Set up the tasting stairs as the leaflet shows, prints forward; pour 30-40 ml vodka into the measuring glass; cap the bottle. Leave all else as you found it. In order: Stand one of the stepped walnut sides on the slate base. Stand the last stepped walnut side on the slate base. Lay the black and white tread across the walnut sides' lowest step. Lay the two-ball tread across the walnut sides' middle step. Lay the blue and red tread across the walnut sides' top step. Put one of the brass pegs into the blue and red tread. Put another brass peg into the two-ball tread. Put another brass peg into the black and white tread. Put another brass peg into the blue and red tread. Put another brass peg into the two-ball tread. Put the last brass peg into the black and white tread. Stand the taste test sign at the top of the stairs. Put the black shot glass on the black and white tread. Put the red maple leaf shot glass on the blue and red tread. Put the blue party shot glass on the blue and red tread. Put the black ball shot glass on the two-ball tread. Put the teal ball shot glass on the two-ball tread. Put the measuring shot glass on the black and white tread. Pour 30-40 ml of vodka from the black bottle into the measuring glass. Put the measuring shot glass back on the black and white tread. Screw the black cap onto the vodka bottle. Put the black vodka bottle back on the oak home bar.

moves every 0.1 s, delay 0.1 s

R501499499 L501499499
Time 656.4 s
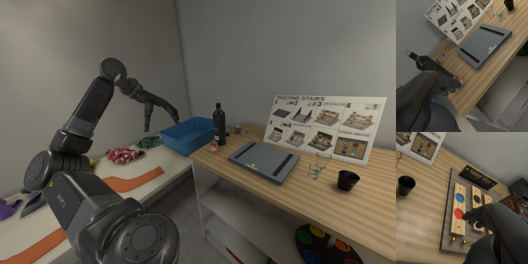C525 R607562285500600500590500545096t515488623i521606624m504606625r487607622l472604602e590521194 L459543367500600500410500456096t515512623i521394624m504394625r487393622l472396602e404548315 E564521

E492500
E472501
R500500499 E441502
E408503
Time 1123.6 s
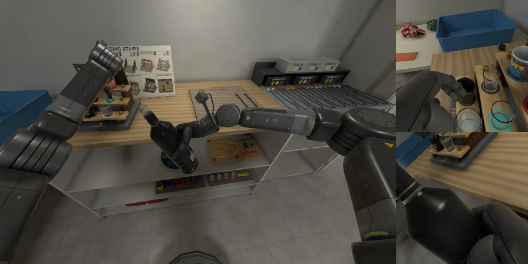C543 R478587321441553439443526578058t513511624i520584625m504585626r487589622l472599605e594550304 L396570375482587547594500535060t515491624i524416625m506416625r490460566l478460559e414559289 E491534

L499519499
L499514499
R501496499 L500512498
L501509498
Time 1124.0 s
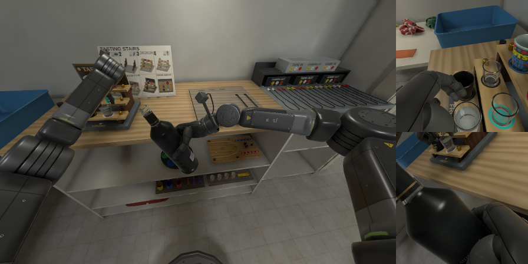C543 R478587321441553439443527578058t513511624i520584625m504585626r487589622l472599605e594550304 L396577375482587546594501535060t515491624i524416625m506416625r490460566l478460559e413564289 E491534

L500505498
hold
hold
hold
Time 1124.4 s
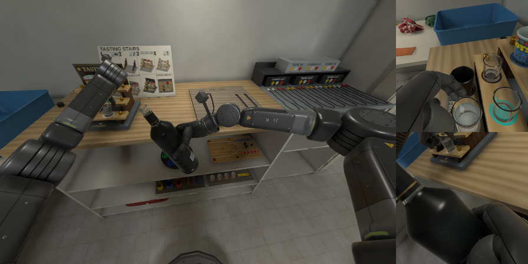C543 R478587321441553439443526578058t513511624i520584625m504585626r487589622l472599605e594550304 L396580375482587547594501535060t515491624i524416625m506416625r490460566l478460559e413566288 E491534

Lt500494500i500505500m500505500
hold
Lt500494500i500505500m500505500
Lt500495500i500505500m500505500
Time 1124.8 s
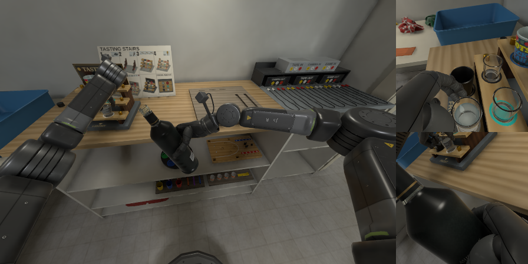C543 R478587321441553439443526578058t513511624i520584625m504585626r487589622l472599605e594550304 L396580375482587547594500535053t515487624i524419625m506419625r490460566l478460559e413566288 E491534

Li500505500m500505500
Lt500497500i500505500m500505500
Lt500496500i500505500m500505500
Lt500501500i500501500m500505500
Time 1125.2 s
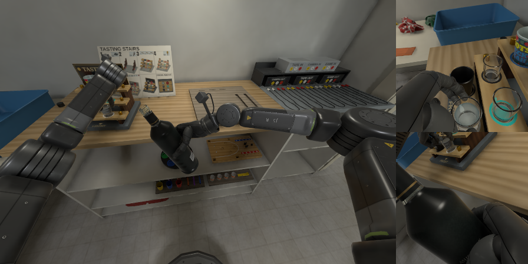C543 R478587321441553439443527578058t513511624i520584625m504585626r487589622l472599605e594550304 L396580375482587546594500535043t515483624i524424625m506425625r490460566l478460559e413566288 E491534

Rt505537492 Lm500505500
Lt500496500i500502500m500501500r500500499
Lt501487499i499506499m500502499r500500497l501500498
Lt501481497i499509499m500505498
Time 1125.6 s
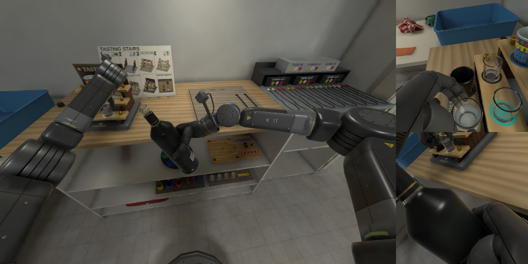C543 R478587321441553439443527578058t513511624i520584625m504585626r487589622l472599605e595550304 L396580375482587547594500535042t515484624i524425626m506428625r490460566l478460559e413566288 E491534

Lt501482496i499509498m500507497r500500497l501500497
L500497499t501482496i499511498m500509497r500500497
L500494498l501500498
L501491498r500500497l500500498
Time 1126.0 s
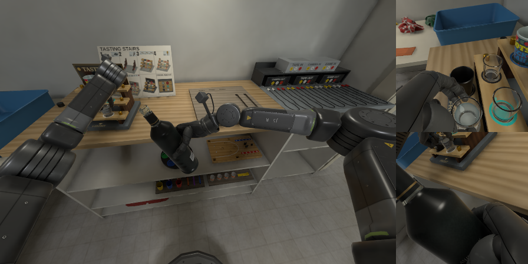C543 R478587321441553439443527578058t513511624i520584625m504585626r487589622l472599605e594550304 L396580375482587546594500535039t515481624i524426625m506428625r490460563l479460556e413565288 E491534

L501489498l500500498
L501487498
L500486498t502482497m499508498r500499497l500499498
L500486498
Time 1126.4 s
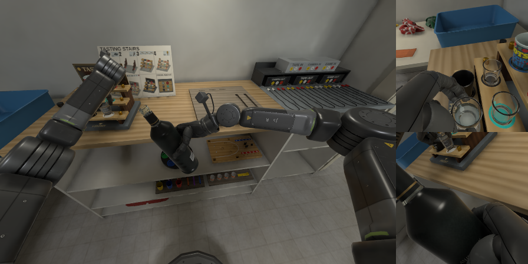C543 R478587321441553439443527578058t513511624i520584625m504585626r487589622l472599605e594550304 L396577375482587546594500535039t514481624i524426625m507428625r490460560l479460554e414563289 E491534

L500487498
L501489499r500499498l500499498
L501492499
hold
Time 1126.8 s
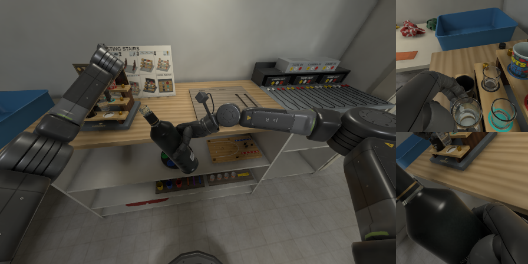C543 R478587321441553439443527578058t513511624i520584625m504585626r487589622l472599605e595550304 L396572375483587546594500535039t514481624i524426625m506428625r490459557l478459552e414560289 E491534

Lr500499499
hold
hold
hold
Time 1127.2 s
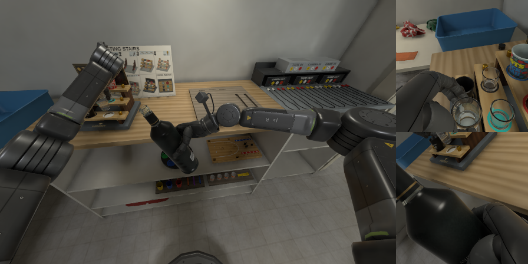C543 R478587321441553439443527578058t513511624i520584625m504585626r487589622l472599605e595550304 L396571375483587546594500535039t514481624i524426625m506428625r490458556l478458551e415560290 E491534

hold
L500498497
L500497497500501500500
L500496496500502500500
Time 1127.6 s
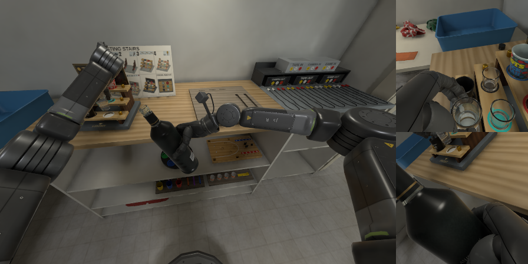C543 R478587321441553439443527578058t513511624i520584625m504585626r487589622l472599605e595550304 L396571375482587547594500535039t514481624i524426625m506428625r490458556l478459551e414560290 E491534

L500495496501504500500
L500495495501505500500
L500494494500506500500
L500493493500507500500
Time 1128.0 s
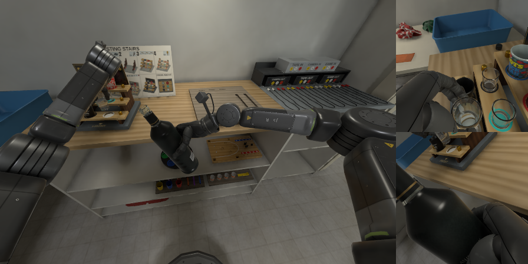C543 R478587321441553439443527578058t513511624i520584625m504585626r487589622l472599605e594550304 L396570374484587548595500531039t514481624i524426625m506428625r490458556l478459551e412561288 E491534

L500492492500508500500
L500491491500509499500e485501492
L500490490500510499500
L500489489500511500500
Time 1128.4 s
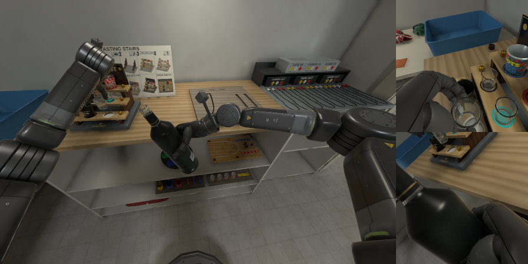C543 R478587321441553439443527578058t513511624i520584625m504585626r487589622l472599605e595550304 L396568372491587549598500519039t514481624i524426625m506428625r490458556l478459551e406563285 E491534

L500489489500512500500
L500488489500513500500
L501488487500514500500
L503488486500515500500
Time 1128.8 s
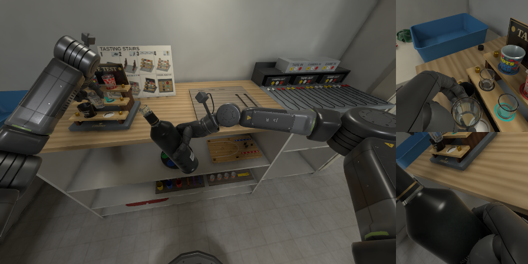C543 R478587321441553439443527578058t513511624i520584625m504585626r487589622l472599605e595550304 L397564368499587550600500502039t514481624i524426625m506428625r490458556l478459551e399564281 E491534

L504487486500515500500
Rt507537492 L506487485500516500500
L508487484500517500500
L511487483500517500500e486500487
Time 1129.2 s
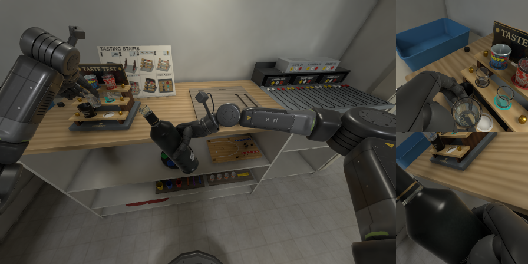C543 R478587321441553439443527578058t513511624i520584625m504585626r487589622l472599605e595550304 L399559362510587549598500480039t514481624i524426625m506428625r490458556l478459551e393565276 E491534

L514487481500517500500
L519487480500517499500t503481496r499499500
L524489479500518499500
L528490478500518500500
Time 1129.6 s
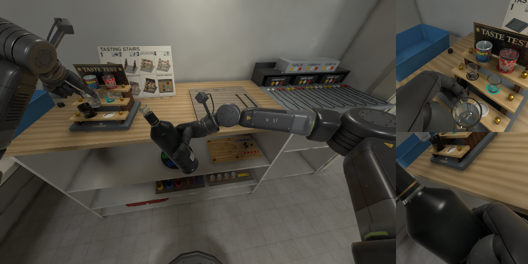C543 R478587322441553439443527578058t514511624i520584625m504585626r487589622l472599605e595551304 L403555356520587546591500459039t514481624i524426625m506428625r490458556l478459551e388566271 E491534

L529490478500518500500
L528490479500518500500e494498494
L527491480500518500500e491493492
L525492481500518500500e492494492
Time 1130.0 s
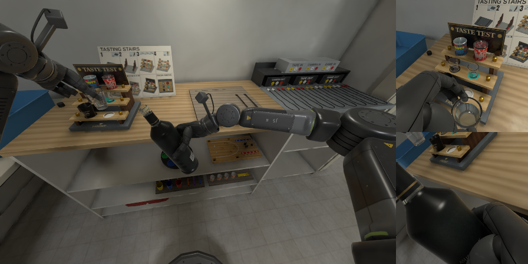C543 R478587322441553439443527578058t514511624i520584625m504585626r487589622l472599605e595551304 L417551347532587538576500435039t515481624i524426625m506428625r489457556l478458551e386566269 E491534

L524492482500518499500e496498496
L522492484500518499500
L521493485500517500500
L520493485500516500500
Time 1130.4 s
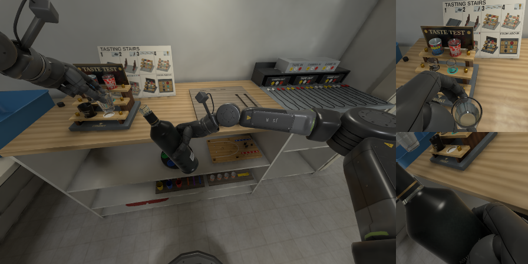C543 R478587322441553439443526578058t514511624i520584625m504585626r487589622l472599605e595551304 L426549340540587530559500419039t515481624i524426625m506428625r489457556l478458551e383565266 E491534

L520493485500516500500
L519494486500515499500
Rt505537492m501486498 L517494488500514499500
L516495489500514500500
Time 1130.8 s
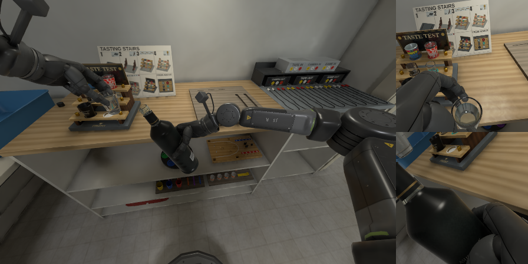C543 R478587321441553439443527578058t514511624i520584625m504585626r487589622l472599605e595550304 L435546333547587518536500407039t515481624i524426625m506428625r489457556l478458551e384565267 E491534

L515494490500513500500
L514494490500512500500
L512495490500510500500
L511496491500509500500
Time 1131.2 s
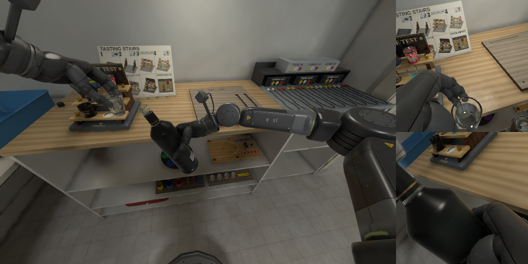C543 R478587321441553439443527578058t513511624i520584625m504585626r487589622l472599605e595550304 L441545330549587510520500402039t515481624i524426625m506428625r489457556l478458551e385565269 E491534

L510496492500509500500
L509496493500508499500
L508496494500506499500
L507497495500505500500t501482496
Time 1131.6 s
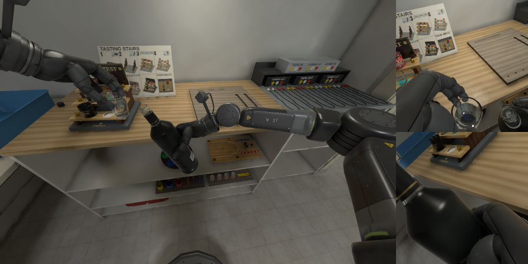C543 R478587321441553439443527578058t513511624i520584625m504585626r487589622l472599605e595550304 L445544326550587503507500400039t515481624i524426625m506428625r489457556l478458551e386565270 E491534

L505497496501504500500
L504498497500503500500
L503498497500502500500
hold
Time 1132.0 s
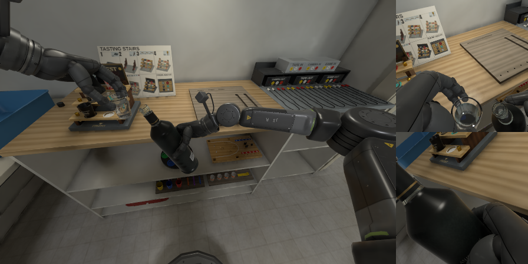C543 R478587321441553439443527578058t513511624i520584625m504585626r487589622l472599605e595550304 L448543325551586500499500400039t515481624i524426625m506428625r489457556l478458551e387565271 E491534

hold
hold
hold
hold
